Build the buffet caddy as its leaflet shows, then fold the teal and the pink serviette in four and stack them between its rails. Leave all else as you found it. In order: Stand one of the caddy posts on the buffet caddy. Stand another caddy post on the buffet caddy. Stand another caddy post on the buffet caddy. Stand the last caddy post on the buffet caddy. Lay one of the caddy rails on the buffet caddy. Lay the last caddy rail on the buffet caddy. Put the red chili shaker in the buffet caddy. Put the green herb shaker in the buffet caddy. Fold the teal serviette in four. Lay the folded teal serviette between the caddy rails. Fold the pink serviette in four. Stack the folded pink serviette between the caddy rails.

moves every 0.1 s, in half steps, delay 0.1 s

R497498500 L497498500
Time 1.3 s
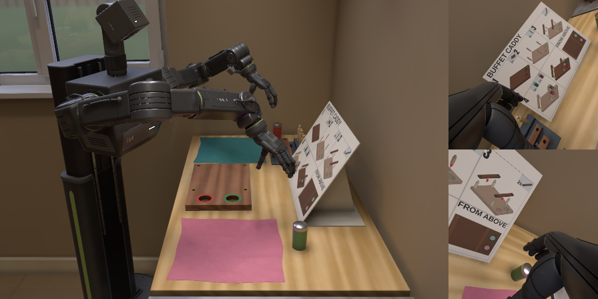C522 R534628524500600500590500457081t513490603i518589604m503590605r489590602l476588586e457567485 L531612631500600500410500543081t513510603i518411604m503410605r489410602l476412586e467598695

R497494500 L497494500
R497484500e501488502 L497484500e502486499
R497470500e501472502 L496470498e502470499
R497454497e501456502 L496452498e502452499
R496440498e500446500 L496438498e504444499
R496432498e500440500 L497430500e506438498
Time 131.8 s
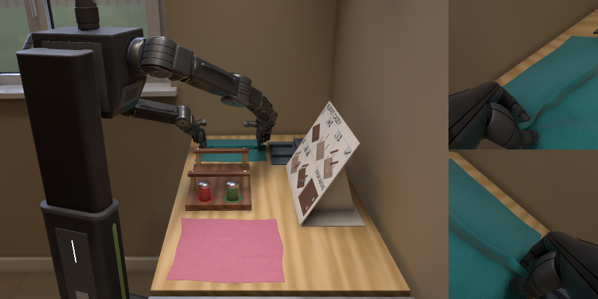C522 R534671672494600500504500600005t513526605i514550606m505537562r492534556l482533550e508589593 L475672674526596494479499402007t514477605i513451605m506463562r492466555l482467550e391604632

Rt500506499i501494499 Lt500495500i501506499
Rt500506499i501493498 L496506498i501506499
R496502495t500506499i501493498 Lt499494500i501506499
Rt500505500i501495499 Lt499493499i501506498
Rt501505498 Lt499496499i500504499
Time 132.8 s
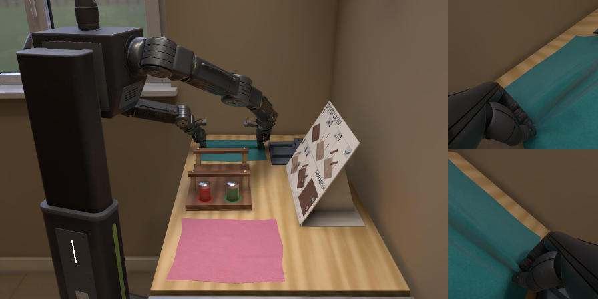C522 R534671672494600500504500600000t513533605i514543605m505537560r492534554l483533548e508589593 L475672675526596494479499402000t514471605i514459605m506463560r492466553l482467548e391604632

Rm500500497r500500498l500500498 Lr500500498
Rr500500498l500500498 Lm500500497r500500498l500500498
Rm500500497r500500498 Lr500500498l500500498
Rr500500498l500501498 Lm500500498r500500498
Rm500500498r500500498 Lm500500498r500500498l500499498
Rm500500498r500501498 Lm500500498r500499498
Rm500501498l500501499 Lm500499498
R497498497l500501499 L497502500l500499499
R497490497r500501499 L497492500r500499499
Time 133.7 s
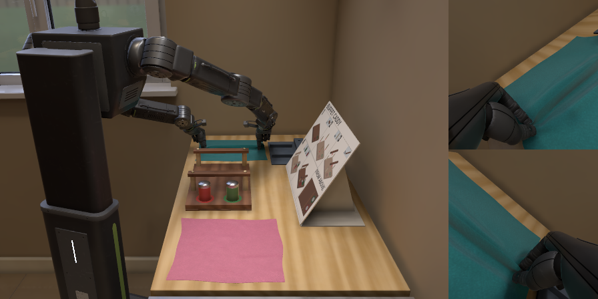C522 R534671672494600500504500600000t512533605i514543606m505537553r492534548l482534544e508589593 L475672675526596494479499402000t514471605i514459605m506463553r492466548l482466544e391604632

R499478498l500501499 L497480500e492492515
R499464498 L496466498e485484526
R496454498r499501499 L496454498t501483494i503515493r499499499l500499500e485476534
R495450494 L495452497t500488496i502509496e486472536
R495456494 L497458497e491472532
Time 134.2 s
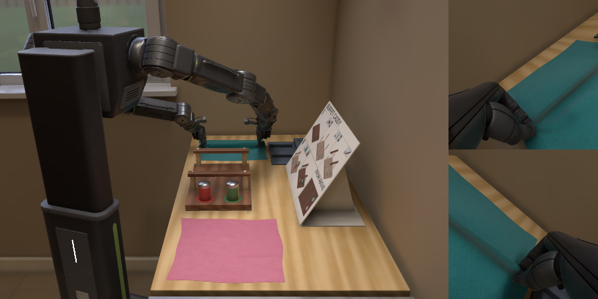C522 R534668672494600500504501600000t512533605i514543606m505538553r492535547l482535543e512585591 L475668675526596494480499402000t514471605i514459605m506462553r492465547l482465543e388602635

R495470497 L497472497e497480521
R496484498 L497486497500500500500t499489497
hold
L496498498r500500501
Lm500500501
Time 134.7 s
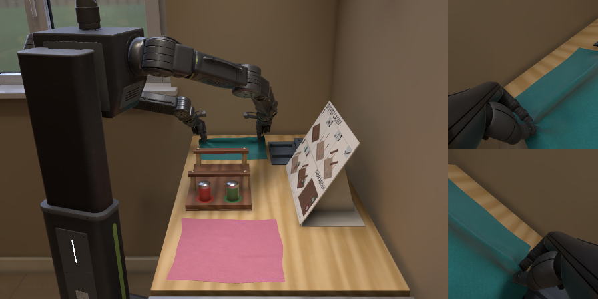C522 R534662672494600500504500600000t512533605i514543606m505538553r491536547l482535543e516580589 L475662675526596494480500402000t514470605i516458605m506462553r491464547l482465543e387599640

Ll500501500
hold
hold
L494498500
hold
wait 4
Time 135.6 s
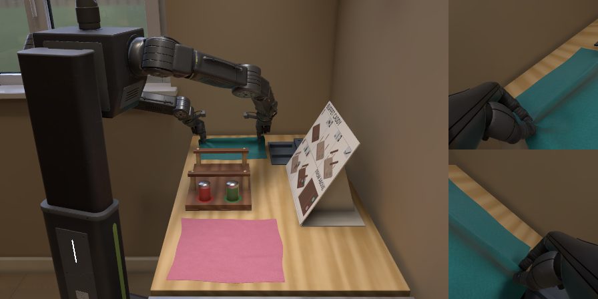C522 R534662672494600500504501600000t511534605i514543605m505538553r491536547l482535543e516580589 L475662675526596494480500402000t514469605i516457605m506462554r491464548l481465543e386599640

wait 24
R496476495500502500500 L496478501500502500500
R496454493500504500500 L497456503500506500500
R496424490502508499500 L498426507500508500500
R495404488500510500500 L498406510500510500500
R496388490500512500500e534406476 L499388517500512500500e484452543
R496380495500514500500 L501382526500514500500t499488496i500512495e487444543
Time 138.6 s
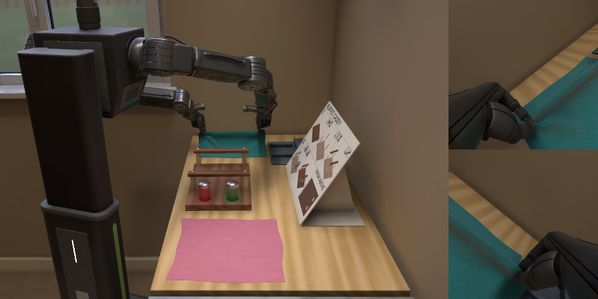C522 R534653671494600500507500600000t511533605i514543605m505538553r491536547l482535543e521572585 L475653676525596493476500403000t514469605i516457605m506462554r491464548l481465543e384596644

R500384516500514500500 L505386549500514500500t500487495i501514494m500500499r500500499e500436540
R506396540498514501500 L509398569500514500500t500485494i502516493
R512424572498510501500 L514426593t500489497i502511496l501499500
R516454595500508500500 L518458606499508498500e552436505
R514486596 L518490603t500487496i502512495e569440491
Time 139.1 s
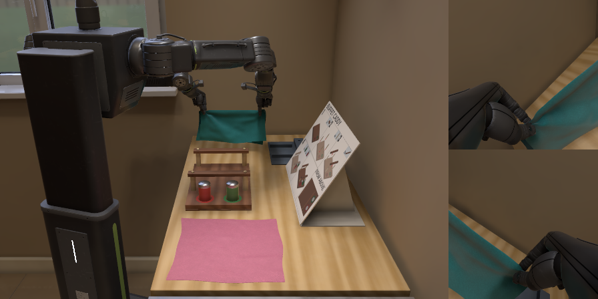C522 R535632676494600501516500599000t511533605i514543605m505538553r491536547l482535543e523558585 L477633686524597491467499405000t513470605i514458605m506462553r491464547l481465543e383585651

R513508589 L514508593t501485495i503514494e583450473
R509526572 L510522576t501483494i503516493e596468449
R501552531 L500546537t501482493i503518492
R492576488 L492572494t502480492i504519491
R486582444500500497500 L484580445t502479491i504520490
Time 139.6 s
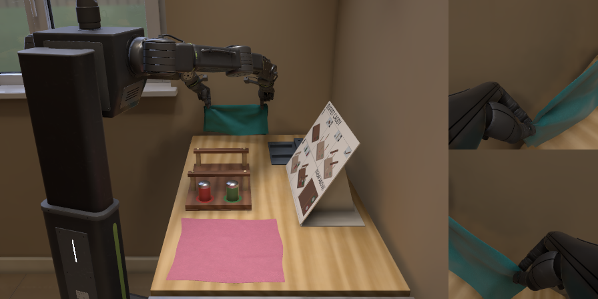C522 R538634693493600501518501598000t511533605i514543605m505538553r491536547l482535543e508568604 L480634704525596489465498406000t513470605i514458605m506462553r491464547l482465543e398576646

R481574414 L479574415503498500500t501481493i503517492
R476568396e569490417 L476570396t500486496i502512495
R474566390e558488423 L474570390t501485495i503514494
R474570390e543490437 L474572393t500483494i502516493
R475572395500500503500 L476574396t500481493i501518492
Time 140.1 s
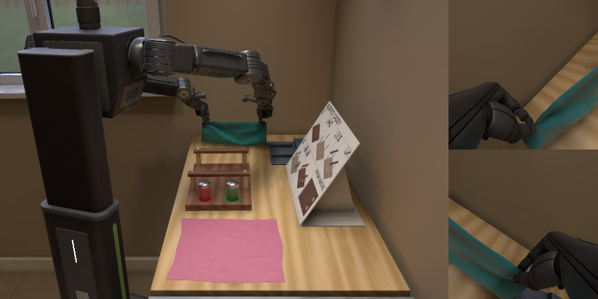C522 R535649679495600501518500598000t511533605i514543605m505538553r491536547l482535543e517569592 L478649690525596491466500406000t514470605i516458605m506462553r491464547l482465543e389587647

R475572395e527508445 L478572398t502479492i504519491
R475568395e524516439 L478568398t501481493i503518492
R475560397e522528428 L479560402t500486496i502513495
R478548408e518534426 L478550410t500488496i502511496
R482538423 L484540427
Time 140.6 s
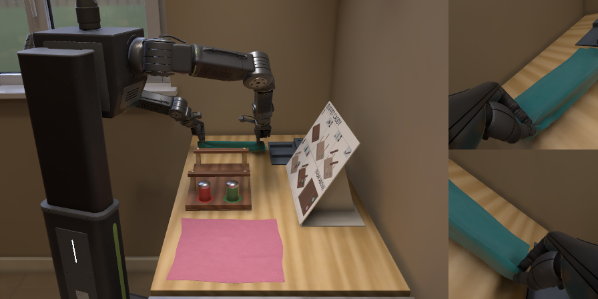C522 R531665657494600501518500598000t511533605i514543605m505538553r491536547l482535543e524572576 L473665668525596491466500406000t513470606i515458605m506462553r491464547l482465543e382599642

R484528442 L487530442
R487516464t503513495i502488495m500499502r500500501l500500501 L490518464t500493497i500505498m500501502r500500501l500501501
Rt502499498i500503499m500500505r500498505l501498504 Lt499502499i498493500m500502506r500502505l501502504
R495502491t501489500i498513500m500499508l501497505 Lt499508499i498485500m500501506r500502507l501502506
Rt501487500i498515500m500499507r500499507l501498505 Lt499509500i498484500m500500505l500501504
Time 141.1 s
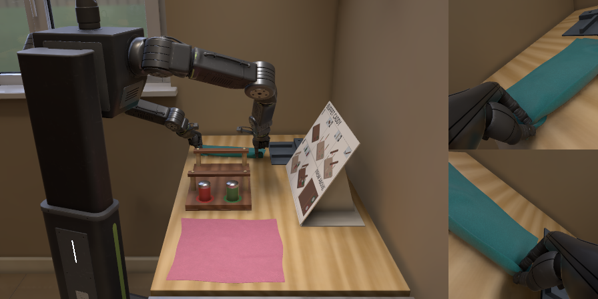C522 R529670648494600501518500598000t511533605i514544606m505537555r491535548l482535544e525575570 L471670659525596491466500406000t513470605i514457605m506463555r491465549l482466544e380602640

Rt500488500i498514500m500499504 L499498498r500500504
Rt500495500i499506500m500500502l500500502 Li500496500m499500502l500500501
Ri500501500 Lm499500502l500500501
Rl500500501
R495498497 L497498497m500500502l500500501
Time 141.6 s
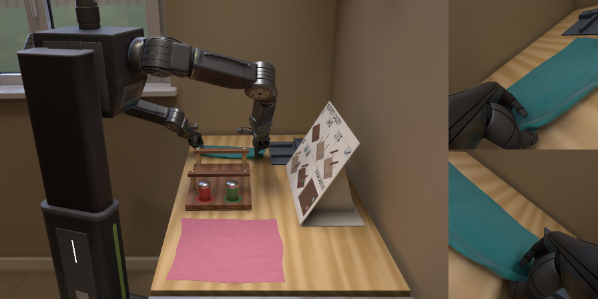C522 R530670648494600501518500598014t512521604i513558605m505537562r491534555l482533549e525575569 L471670658525596491466499406014t512479605i513442605m505464561r491466555l482467549e380602640

R495498494 L496498495
R495498488 L496498490
R494498484 L494498484
R492498475 L495498478
R489498472 L492498472
R489496469 L492498470
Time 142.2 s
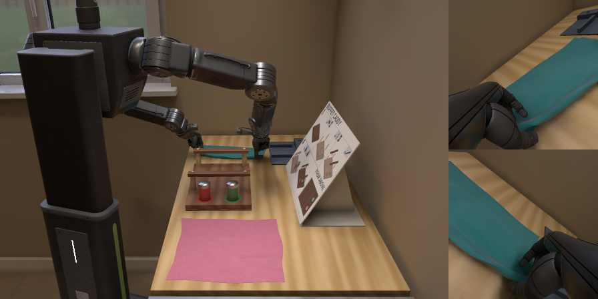C522 R529670646494600501518500598014t512521605i513558605m505537562r491534555l482533550e526576567 L471670656525596491466500406014t512479605i513442605m505464562r491466555l482467550e380603640

R491496468 L491496468
R491490471 L492492472
R493482474t500497500i500502500 L492482475t500502500i499497500
R494466481 L494466481t500503500
R494450487i500502500 L495448488i500498500
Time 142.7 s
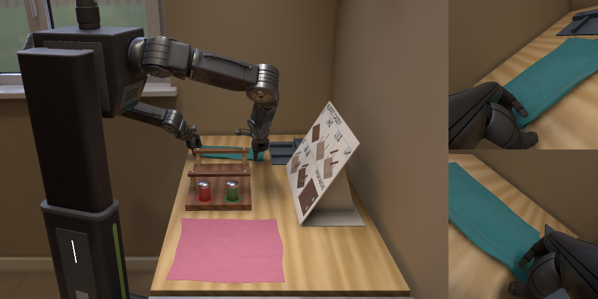C522 R528669640494600501518500598015t512520605i513558605m505537562r491534555l482533550e527575561 L470669651525596491466500406014t512480605i513442605m505464562r491466555l482467550e378604639

R495428497t500494500i500507500 L499428496t500507500i500494500e497474527
R497412505t500490500i500511500 L500414506t500510500i500490500e498464534
R500396518 L501396520e499454538
R502384530 L505386530e500448540
R502384536 L506384534
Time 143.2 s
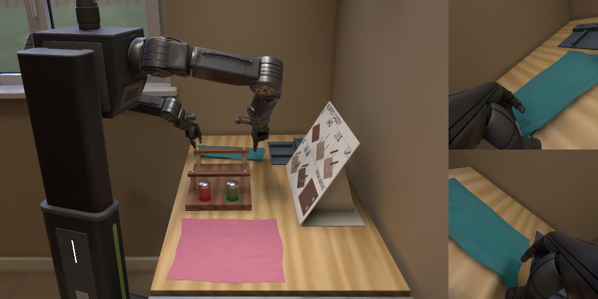C522 R528655640494600501518500598030t512510605i513569605m505537562r491534555l482533550e529568555 L470655651525596491466500406029t512490605i513431605m505464563r491466555l482467550e376600644

R500392534 L504394536
R501410528 L502410530
R501428523 L501428523e504454526
R499454514 L500454513e506464519
L500476506
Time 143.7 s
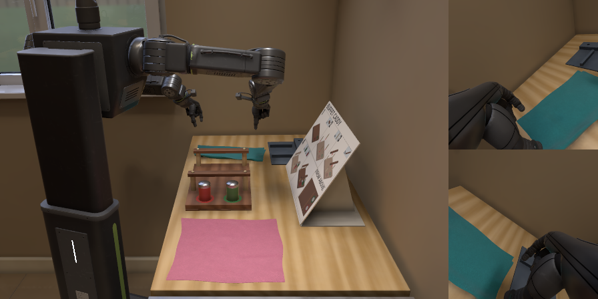C522 R529635646494600501518500598033t512508605i513571605m505537562r491534555l482533550e530561554 L471635657525596490466499406032t512492605i512430605m505464563r491466555l482467550e376590651

hold
hold
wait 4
R499500498
hold
hold
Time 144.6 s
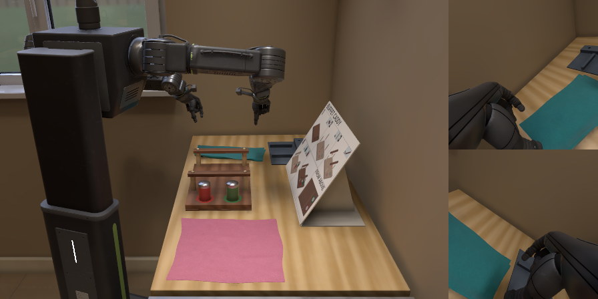C522 R529632647494600501518500598033t512508605i513571605m505537562r491534555l482533550e530561554 L472632658525596491466499406032t512492605i512430605m505464563r491466555l482467550e377587652

hold
R497498500
B499502495
B499505487
B498508477
B496511467
B495515458
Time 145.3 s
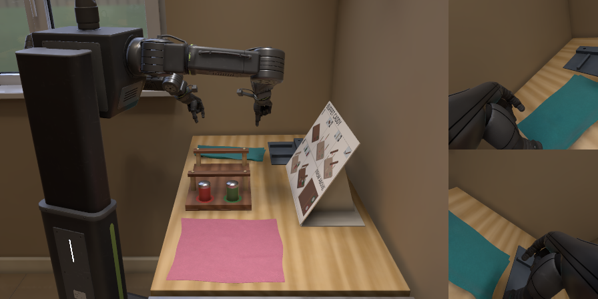C522 R531632643494600501521500598033t512508605i513571605m505537562r491534555l482533550e529561550 L473632656524596490463499407032t512492605i512430605m505464563r491466555l482467550e378587653

B495518449
B494521442
B493524435
B493526429
B493527423
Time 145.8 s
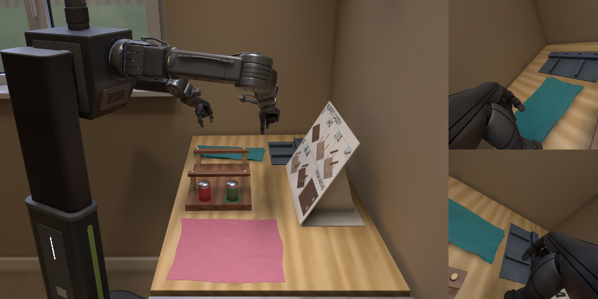C522 R535632618494600502539500592033t512508605i513571605m505537562r491534555l482533550e516561527 L481632641522596485446499416032t512492605i512430605m505464563r491466555l482467550e387587656

B493529419
B492530416
B492530415
B492530415
B492531415
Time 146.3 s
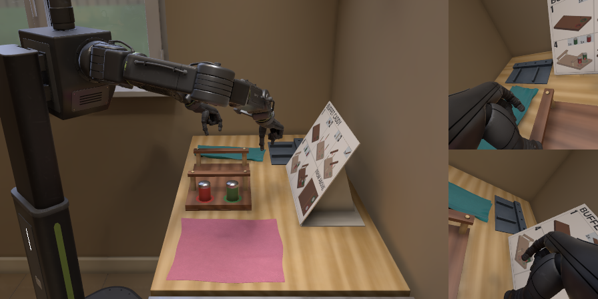C522 R533632578495600504564500577033t512508605i513571605m505537562r491534555l482533550e488561496 L488632616517596480424499435032t512492605i512430605m505464563r491466555l482467550e402587657

B492530417
B493529420
B493527425
B493525430
B494522436
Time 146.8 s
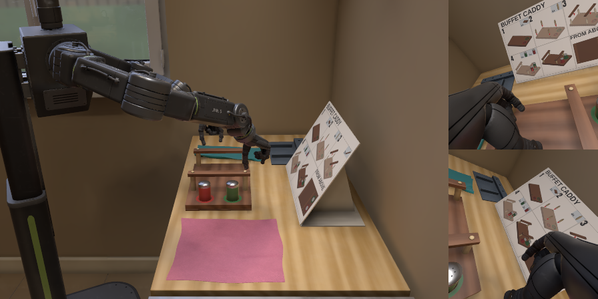C522 R519632541496600505583500555033t512508605i513571605m505537562r491534555l482533550e453561475 L487632590510596476409499459032t512492605i512430605m505464563r491466555l482467550e417587654

B495520443
B495518451
B495514460
B496511470
B498507479
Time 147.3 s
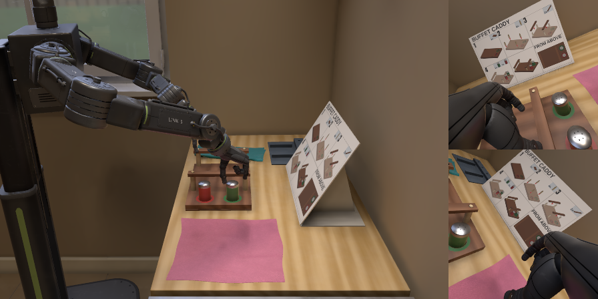C522 R504632518497600506593500538033t512508605i513571605m505537562r491534555l482533550e426561467 L482632573505596474402499478032t512492605i512430605m505464563r491466555l482467550e426587649

B499504489
hold
hold
hold
hold
